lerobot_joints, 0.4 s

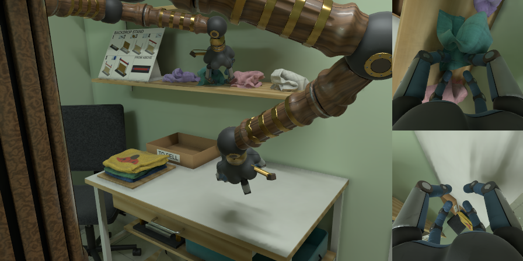R joints 66 75 -147 124 -24 -47 -13, 543 -203 159, 69 31 -65, -59 76 -27, 46, tips 0 -33 179, 33 0 179, 0 33 179, -33 0 179. L joints 21 89 -101 83 47 -83 -36, 910 117 430, 58 33 -74, 10 87 48, 49, tips 0 34 179, 35 0 179, 0 -34 179, -34 0 179. Torso joints 523. Base. Camera -357 -725 617, 76 59 -28, 61 -79 -4
{"right_j1.pos": 66.1, "right_j2.pos": 74.5, "right_j3.pos": -146.9, "right_j4.pos": 124.1, "right_j5.pos": -23.6, "right_j6.pos": -47.2, "right_j7.pos": -13.4, "right_grip.pos": 23, "right_thumb_x.pos": 0.0, "right_thumb_y.pos": -32.7, "right_thumb_z.pos": 178.7, "right_index_x.pos": 33.2, "right_index_y.pos": -0.4, "right_index_z.pos": 179.1, "right_middle_x.pos": 0.1, "right_middle_y.pos": 32.7, "right_middle_z.pos": 179.0, "right_ring_x.pos": -33.0, "right_ring_y.pos": 0.0, "right_ring_z.pos": 179.1, "left_j1.pos": 20.9, "left_j2.pos": 88.7, "left_j3.pos": -101.1, "left_j4.pos": 82.8, "left_j5.pos": 47.2, "left_j6.pos": -82.8, "left_j7.pos": -35.9, "left_grip.pos": 25, "left_thumb_x.pos": 0.0, "left_thumb_y.pos": 34.0, "left_thumb_z.pos": 178.9, "left_index_x.pos": 34.5, "left_index_y.pos": 0.0, "left_index_z.pos": 178.6, "left_middle_x.pos": 0.4, "left_middle_y.pos": -34.2, "left_middle_z.pos": 179.2, "left_ring_x.pos": -34.1, "left_ring_y.pos": 0.0, "left_ring_z.pos": 178.9, "t1.pos": 522.8, "forward.pos": 0.0, "left.pos": 0.0, "turn_left.pos": 0.0}

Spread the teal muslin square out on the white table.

{"right_j1.pos": 66.1, "right_j2.pos": 74.5, "right_j3.pos": -146.9, "right_j4.pos": 124.1, "right_j5.pos": -23.6, "right_j6.pos": -47.2, "right_j7.pos": -13.4, "right_grip.pos": 23, "right_thumb_x.pos": 0.0, "right_thumb_y.pos": -32.9, "right_thumb_z.pos": 178.7, "right_index_x.pos": 33.1, "right_index_y.pos": -0.5, "right_index_z.pos": 179.2, "right_middle_x.pos": 0.1, "right_middle_y.pos": 32.3, "right_middle_z.pos": 179.0, "right_ring_x.pos": -33.1, "right_ring_y.pos": 0.0, "right_ring_z.pos": 179.0, "left_j1.pos": 20.9, "left_j2.pos": 88.3, "left_j3.pos": -101.1, "left_j4.pos": 82.4, "left_j5.pos": 47.4, "left_j6.pos": -82.4, "left_j7.pos": -36.3, "left_grip.pos": 23, "left_thumb_x.pos": 0.0, "left_thumb_y.pos": 32.0, "left_thumb_z.pos": 178.4, "left_index_x.pos": 31.5, "left_index_y.pos": 0.0, "left_index_z.pos": 178.1, "left_middle_x.pos": 0.4, "left_middle_y.pos": -31.2, "left_middle_z.pos": 178.2, "left_ring_x.pos": -31.1, "left_ring_y.pos": 0.0, "left_ring_z.pos": 177.9, "t1.pos": 522.8, "forward.pos": 0.0, "left.pos": 0.0, "turn_left.pos": 0.0}
